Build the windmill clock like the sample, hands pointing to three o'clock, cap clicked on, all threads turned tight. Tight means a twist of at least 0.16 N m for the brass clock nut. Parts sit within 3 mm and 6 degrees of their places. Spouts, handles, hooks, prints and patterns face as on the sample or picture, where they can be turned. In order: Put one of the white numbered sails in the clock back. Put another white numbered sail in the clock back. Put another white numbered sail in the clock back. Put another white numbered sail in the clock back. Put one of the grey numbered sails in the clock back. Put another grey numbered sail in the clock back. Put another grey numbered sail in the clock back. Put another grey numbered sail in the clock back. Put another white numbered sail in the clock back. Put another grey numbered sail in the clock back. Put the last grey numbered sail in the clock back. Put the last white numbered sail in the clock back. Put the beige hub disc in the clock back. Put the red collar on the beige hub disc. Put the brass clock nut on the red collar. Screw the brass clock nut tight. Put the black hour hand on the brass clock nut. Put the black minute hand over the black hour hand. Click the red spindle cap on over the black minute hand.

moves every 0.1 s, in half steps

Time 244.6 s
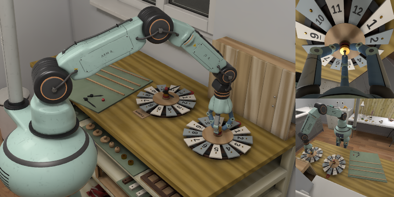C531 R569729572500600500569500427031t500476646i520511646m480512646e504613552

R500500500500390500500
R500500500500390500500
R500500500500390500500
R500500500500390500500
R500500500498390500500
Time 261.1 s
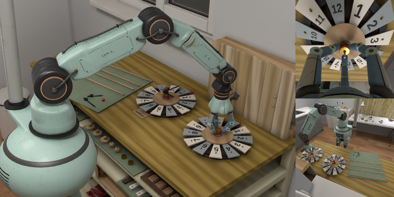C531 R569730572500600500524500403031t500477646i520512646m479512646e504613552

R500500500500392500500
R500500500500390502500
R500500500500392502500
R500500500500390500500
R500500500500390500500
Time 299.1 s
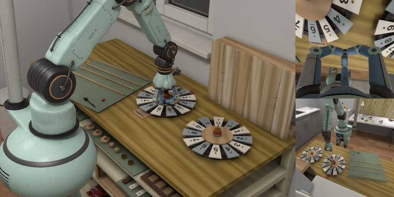C531 R518720604499600500528500404012t500487632i513507632m488506632e476588571

R588496445500516500500
R588496443500516498500
R588494445500516498500
R590494446498516498500
R590496446498516500500
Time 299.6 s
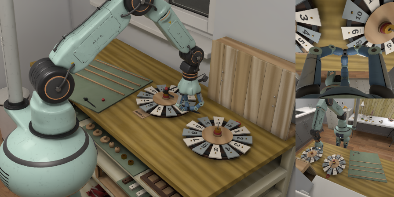C531 R542719588500600500513500401012t500487632i513507632m488506632e487593562

R590496446500516500500
R588496445500516498500
R586498445500516498500
R582504449500516498500
R568512459500512500500
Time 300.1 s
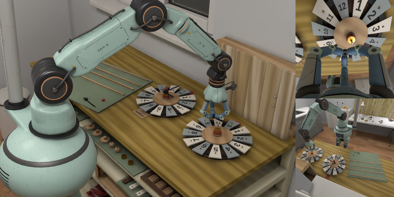C531 R565719574499600500498500400012t500487632i513507632m488506632e499603553

R539522476498506500500
R516522491498504498500
R504512498500502498500
hold
hold
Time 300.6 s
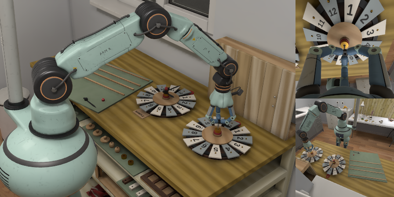C531 R569722572500600500496500400012t500487632i513507632m488506632e502608551

R500504502
R498510504
R498510502
R500510500
R500510500
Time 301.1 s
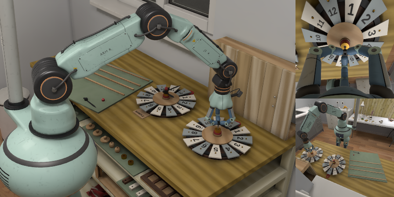C531 R569724572500600500496500400012t500487632i513507632m488506632e503610552

R500510500t500503498m503498499
R500510502
R500514500
R500518500m504497498
R500520500
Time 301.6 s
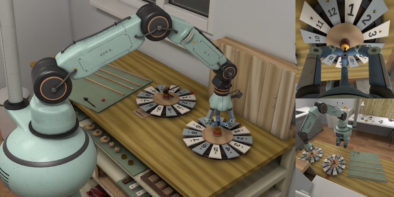C531 R569726572500600500496500400011t500487631i512507630m487507632e503611552

R498522500
R498524502
R496526502i498499502
R496528502
R496528502i497498501m506498497
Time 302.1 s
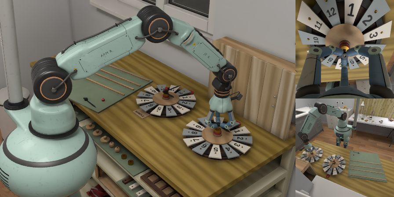C531 R569728572501600500496500400011t500487631i511507628m486507632e504612552

R496530502
R496532502
R494532502
hold
hold
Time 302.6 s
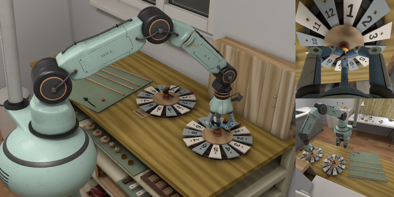C531 R570729572501600500496500400011t500487632i510506623m486507633e504613552

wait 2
R492526504t500506497i496497505m511495493
R492528504t500510494i491494501m516492488
R490530504t500512492i489493500m519490485
hold
R488526506i490494503
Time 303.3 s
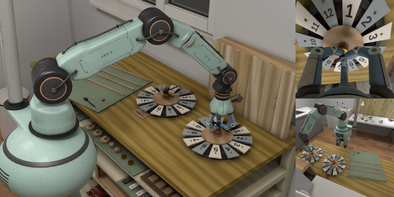C531 R570730571502600500496500400005t500490631i509505620m489504631e504614552

Rm517493487
hold
hold
R488528508
R488530508
R488532508
R488534508
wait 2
R488532508t500504496i495497502m509496494
R488530508t500500501i499499500m501500500
R488526508t500498500i501501501m498501500
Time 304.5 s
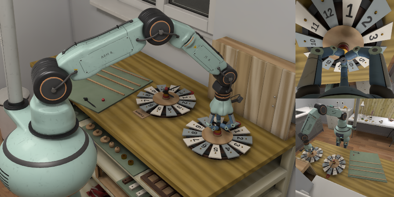C531 R570731571501600500496500400005t500491631i509505618m489504631e505614552

R490520508t500495500i502501502m496502500
R490514506t500488502i507504508m492504501
R492510504t500490501i512506513m493505501
R492504504i513507513m496505501
R494500502i519510518
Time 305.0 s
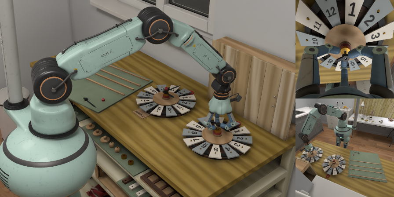C531 R569730572501600500496500400023t500479632i514509621m481509632e504613552

R498498500t500499500i520511517
R500496500i521511516
R498496500i520510513
R498498500i517508510
R500498500
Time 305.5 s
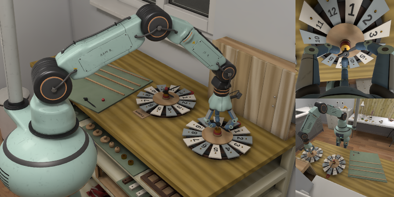C531 R569726572501600500496500400039t500478632i535519638m481511633e503611552

R500498498502500502500i506503503
Ri501500501
R498502500i496498499
Ri494497497
Ri491496496
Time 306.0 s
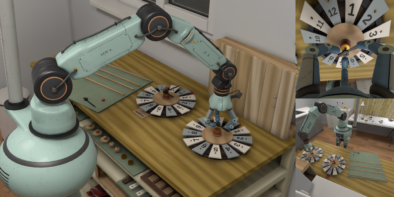C531 R569726572500600500496500400039t500478632i535519638m481511633e503611552

Ri491495496
Ri492496496
Ri493496497
Ri492496498
Ri492496499
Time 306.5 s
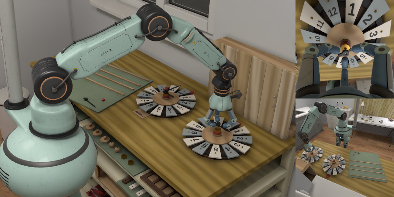C531 R569726572500600500496500400030t500478632i523513633m481511633e503611552

hold
hold
hold
R500500498t500510500i490494500m509495500
R500498496498500500500
Rt500507501i496498500m506496500
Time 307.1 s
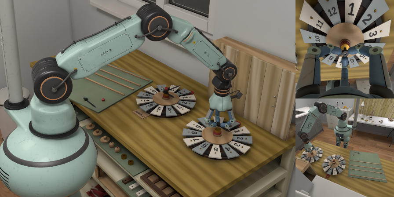C531 R569726572500600500496500400015t500485633i514508634m487508633e503611552

Rt500498499i498499497m502499498
Rt500500497i495497494m504498495
Rt500501496i493496494
Rt500503498i494496497m505497497
Ri495498498m504498498
R500502500i495498498m505497498
R500506500t500503499i493497497m506497497
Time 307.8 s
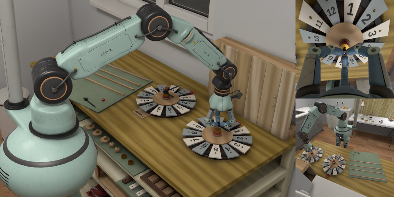C531 R569726572500600500496500400012t500485631i512506631m488506632e503611552

R500508500i493497496m506496496
R500510502t500504498i492496496m507496495
R498512502t500505497i492496495m509495494
Ri491496495
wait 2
R498504500
R498500500
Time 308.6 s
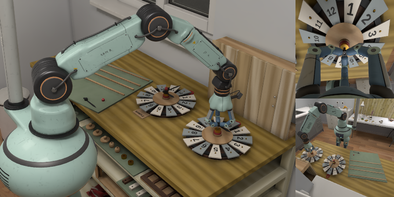C531 R569726572500600500496500400011t500485631i512506631m488506632e503611552

R498498502498500496500
R498498502496500492500
R498500502492500488500
R498500502491500484500
R498500502491500484500
